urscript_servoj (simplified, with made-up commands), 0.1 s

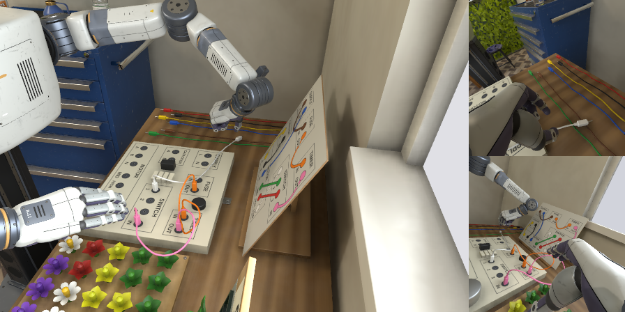R joints 15 64 -7 120 108 -52 -15, 463 -207 187, 4 56 -83, 67 60 44, 96, tips 15 -12 123, 21 106 124, 4 106 125, -13 107 122, -28 104 102. L joints 100 26 -123 66 113 -111 -144, 542 309 98, 2 39 -92, 100 -7 -1, 14, tips 15 -26 125, 15 -67 125, 6 -43 74, -10 -40 66, -22 -39 59. Torso joints 616. Base. Camera 850 -546 661, -26 76 -60, 94 34 2
right: servoj([0.2569, 1.1239, -0.1263, 2.0882, 1.8856, -0.9011, -0.2579])
right: rq_move(0)
right: set_thumb([0.015, -0.012, 0.123])
right: set_index([0.021, 0.106, 0.124])
right: set_middle([0.004, 0.106, 0.125])
right: set_ring([-0.013, 0.107, 0.122])
right: set_little([-0.028, 0.104, 0.102])
left: servoj([1.7527, 0.4571, -2.1532, 1.1557, 1.9678, -1.9423, -2.5051])
left: rq_move(218)
left: set_thumb([0.015, -0.026, 0.125])
left: set_index([0.015, -0.067, 0.125])
left: set_middle([0.006, -0.043, 0.074])
left: set_ring([-0.010, -0.040, 0.066])
left: set_little([-0.022, -0.039, 0.059])
set_torso([0.616])
set_base([0.000, 0.000, 0.0000])

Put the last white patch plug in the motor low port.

right: servoj([0.2550, 1.1245, -0.1244, 2.0886, 1.8872, -0.9010, -0.2587])
left: servoj([1.7004, 0.4326, -2.1969, 1.1186, 1.9035, -1.8994, -2.5236])
left: set_thumb([0.015, -0.026, 0.124])
left: set_index([0.016, -0.067, 0.125])
left: set_little([-0.021, -0.039, 0.059])
